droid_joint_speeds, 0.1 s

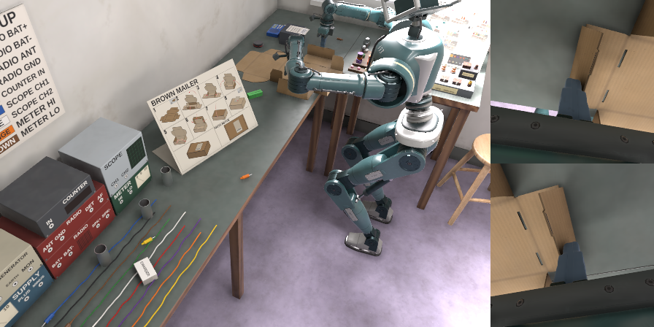R joints 64 60 -57 97 80 -101 32, 467 -346 67, 1 2 -100, 0 -100 -2, 0. L joints 90 24 -91 93 91 -88 69, 468 58 68, 0 -2 -100, 0 -100 2, 0. Torso joints 285. Base. Camera -77 1563 1083, 34 -64 -69, -89 -46 0

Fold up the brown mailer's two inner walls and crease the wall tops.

[-0.14, -0.10, 0.02, 0.09, 0.04, 0.18, 0.17, 1.00, -0.16, -0.15, 0.03, -0.10, -0.06, 0.20, 0.05, 1.00, 0.000, 0.000, 0.000, 0.00]
